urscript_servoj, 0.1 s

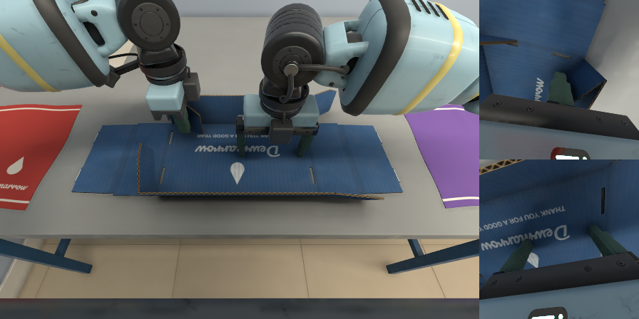R joints 125 24 -87 105 -91 92 81, 486 -63 15, 1 0 -100, -1 -100 0, 105. L joints 127 29 -86 98 92 -93 -22, 533 112 33, 0 -1 -100, 100 0 0, 0. Torso joints 257. Base. Head 0 56. Camera 229 0 365, 56 0 -83, 0 -100 0
servoj([2.1853, 0.4204, -1.5236, 1.8272, -1.5838, 1.6120, 1.4115]) # right
rq_move(11) # right
servoj([2.2144, 0.5104, -1.5068, 1.7034, 1.6010, -1.6308, -0.3765]) # left
rq_move(255) # left
set_torso([0.257])
set_base([0.000, 0.000, 0.0000])
set_head([-0.0004, 0.9789])

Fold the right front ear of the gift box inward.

servoj([2.1711, 0.4240, -1.5318, 1.8311, -1.5923, 1.5984, 1.4032]) # right
servoj([2.2126, 0.4633, -1.5048, 1.6311, 1.5939, -1.6310, -0.4025]) # left
